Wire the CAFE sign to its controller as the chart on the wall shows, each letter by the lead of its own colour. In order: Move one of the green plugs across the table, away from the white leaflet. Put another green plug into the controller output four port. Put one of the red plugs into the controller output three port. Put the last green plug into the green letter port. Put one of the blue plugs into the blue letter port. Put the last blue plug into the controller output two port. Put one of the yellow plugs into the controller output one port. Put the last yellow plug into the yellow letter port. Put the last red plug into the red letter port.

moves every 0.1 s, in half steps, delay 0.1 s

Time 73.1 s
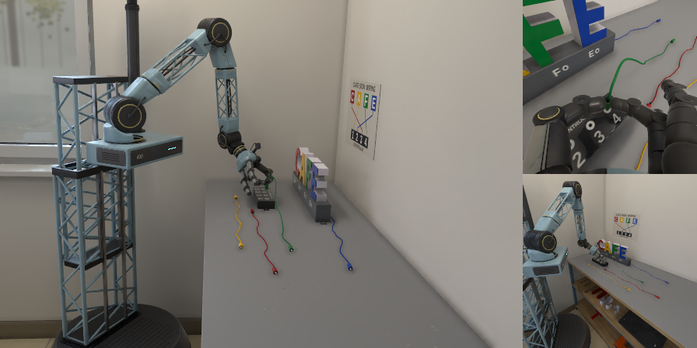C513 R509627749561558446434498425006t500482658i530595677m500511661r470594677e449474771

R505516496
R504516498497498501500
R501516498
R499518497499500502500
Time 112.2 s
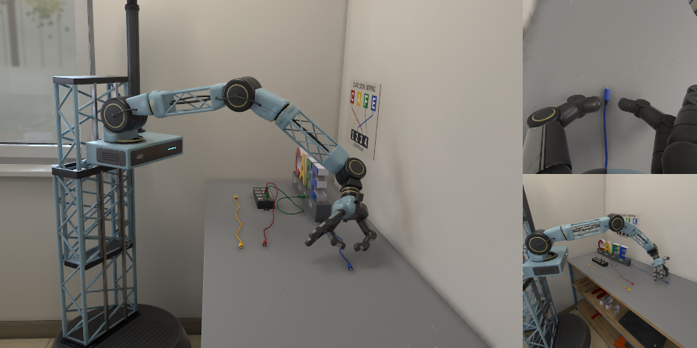C513 R573640601492571431401487499026t500474658i530625657m500524660r470624657e485532678

hold
R500498500
hold
R500502500
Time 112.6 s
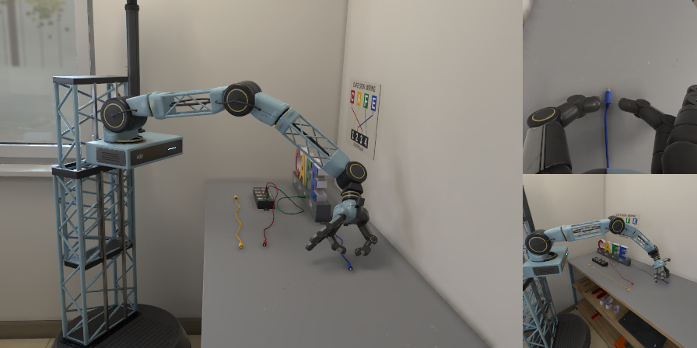C513 R574641600492571430401487498026t500474658i530625657m500524661r470624657e485532678

R500512500
R498526499500498500500
R497538498
R494536494500498500500
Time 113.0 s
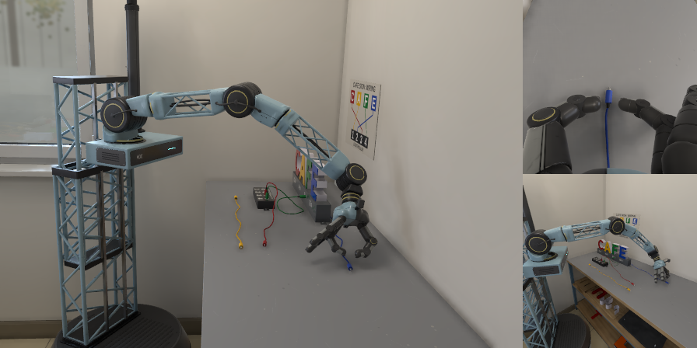C513 R573645600493571430401487497026t500474658i530625657m500524660r470624657e485535678

R494528494
R496520495
R499512497
R498506499
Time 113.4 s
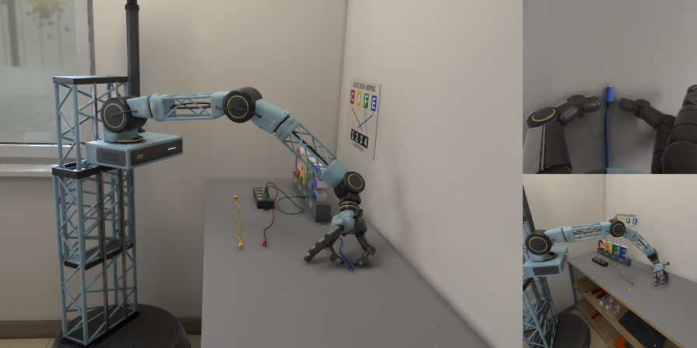C513 R573650599493571430401487496026t500475657i530625657m500524660r470624657e485538677

R498506499
hold
Rt500499501
Rt500499502
Rt500501502m500498500
Rt500504501m500494499
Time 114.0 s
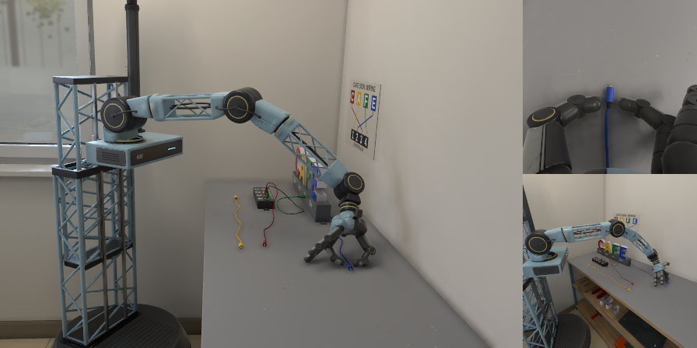C513 R573650599494571430401488496025t500475657i530625657m500523660r470624657e485538677

hold
Rt500504500m500495500
Rm500495500
Rt500503500m500495500
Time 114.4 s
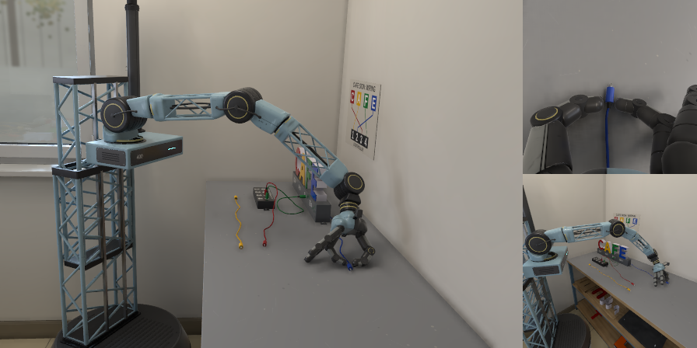C513 R573651599494571430401488496015t500479657i530625657m500517660r470624657e485538677

Rt500503501m500495500
Rt500504501m500495500
Rm500495500
Rt500504500m500495500
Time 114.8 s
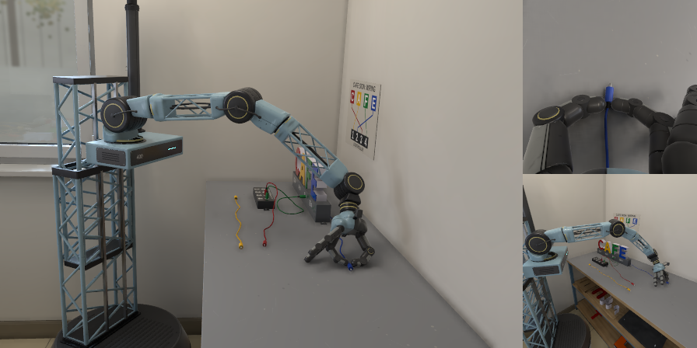C513 R573651599494571430401487496007t500482658i530625657m500512660r470624657e485538677

Rt500502499m500495497r500499501
Rt500508495i500496503m500486491r500495505
Rt500514491i500493506m500478484r500493506
Rt500515490i500493506m500475482r500493506
